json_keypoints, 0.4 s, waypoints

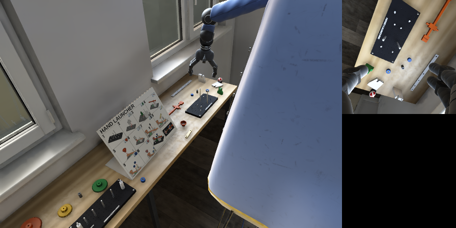R 666 -699 978, 15 -7 -99, 91 41 11, 123, tips 0 -75 177, 15 70 178, -15 71 178. Base. Camera 8 454 1701, 50 -61 -62, -81 -58 -8
{"arm": {"points": [647.5, -690.0, 1096.0, 601.0, -728.0, 969.9, 730.6, -669.7, 985.6], "thumb": [0.0, -74.8, 176.8], "index": [15.2, 70.3, 177.9], "middle": [-15.2, 70.9, 178.4]}, "base": [0.0, 0.0, 0.000]}

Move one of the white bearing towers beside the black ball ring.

{"arm": {"points": [633.2, -720.8, 1061.1, 628.4, -791.3, 948.0, 702.9, -702.3, 949.0], "thumb": [0.0, -63.7, 176.8], "index": [15.2, 50.8, 177.9], "middle": [-15.2, 53.6, 178.3]}, "base": [0.1, 0.0, 0.000]}
